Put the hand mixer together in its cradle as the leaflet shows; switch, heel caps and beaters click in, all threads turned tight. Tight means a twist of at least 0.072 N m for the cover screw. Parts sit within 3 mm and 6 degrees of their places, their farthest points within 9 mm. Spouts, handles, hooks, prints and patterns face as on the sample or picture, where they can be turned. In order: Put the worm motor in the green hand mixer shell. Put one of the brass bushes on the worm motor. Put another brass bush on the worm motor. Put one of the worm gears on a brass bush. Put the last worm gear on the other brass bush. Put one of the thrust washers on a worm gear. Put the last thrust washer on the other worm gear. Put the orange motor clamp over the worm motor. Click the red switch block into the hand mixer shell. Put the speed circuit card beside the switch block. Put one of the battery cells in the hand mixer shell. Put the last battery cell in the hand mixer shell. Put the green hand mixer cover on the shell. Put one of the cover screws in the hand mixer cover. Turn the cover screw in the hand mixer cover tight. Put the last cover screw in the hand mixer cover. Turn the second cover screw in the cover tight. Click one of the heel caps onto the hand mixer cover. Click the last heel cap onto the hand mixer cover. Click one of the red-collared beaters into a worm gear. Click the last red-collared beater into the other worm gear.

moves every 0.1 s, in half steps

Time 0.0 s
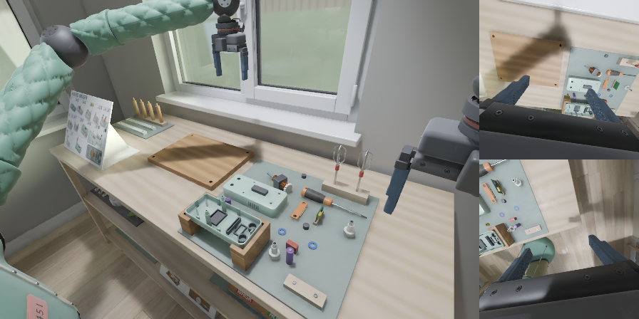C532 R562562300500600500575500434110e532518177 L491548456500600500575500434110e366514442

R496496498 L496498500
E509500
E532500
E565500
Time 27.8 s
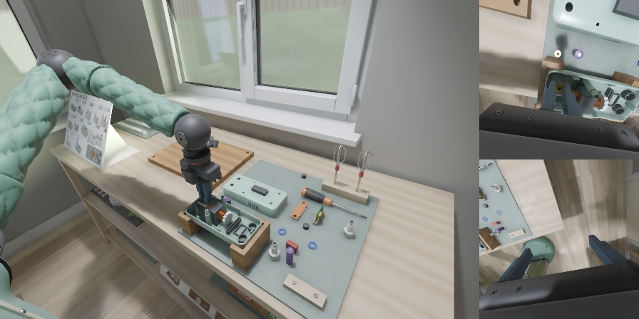C532 R580562284500600500575500434110e550517161 L469616379500600500580500440014e361529435

L497510501
L498510499
L498510499
L498508499
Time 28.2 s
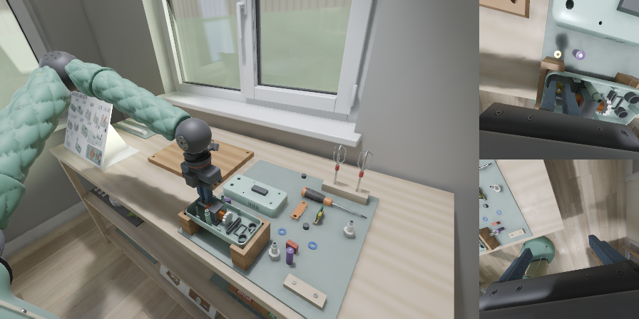C532 R580562284500600500575500434110e550517161 L469618379500600500580500440014e361530436

L497510501
L497514501
L498516499
L498516499e509506505
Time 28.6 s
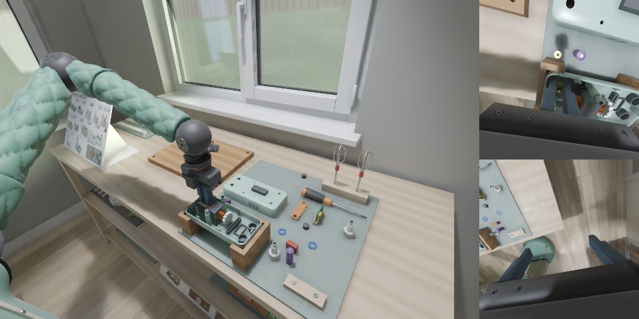C532 R580562284500600500575500434110e550517161 L469620379500600500580500440014e362531436

L498516499e509506505
L498516499e509506505
L498518499
L498516499
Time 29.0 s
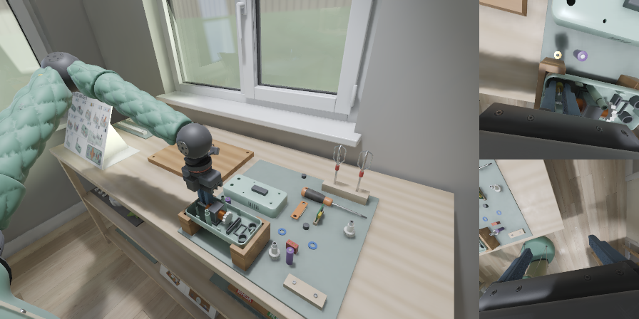C532 R580562284500600500575500434110e550517161 L469622379500600500580500440014e363531436

L498512499
L497498501
hold
hold
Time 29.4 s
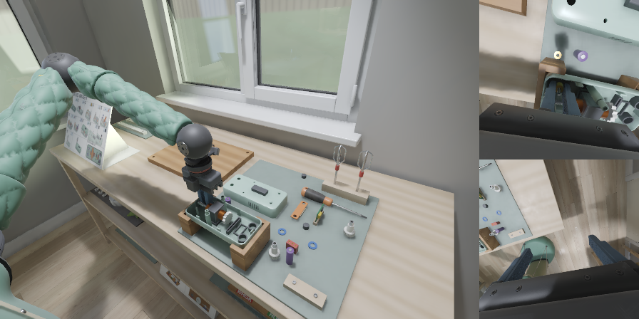C532 R580562284500600500575500434110e550517161 L469622379500600500580500440014e362531436

hold
hold
hold
L498498499500500500510
L498498499500500500509
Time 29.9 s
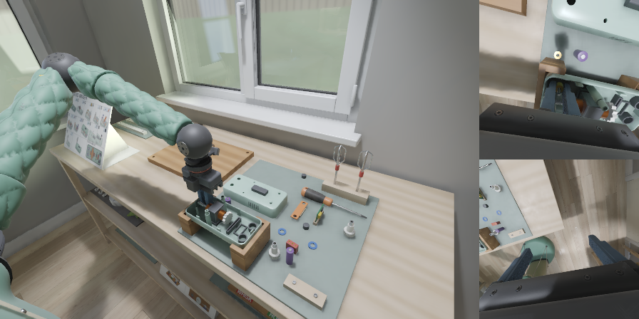C532 R580562284500600500575500434110e550517161 L469622379500600500580500440014e362531436

hold
hold
hold
hold
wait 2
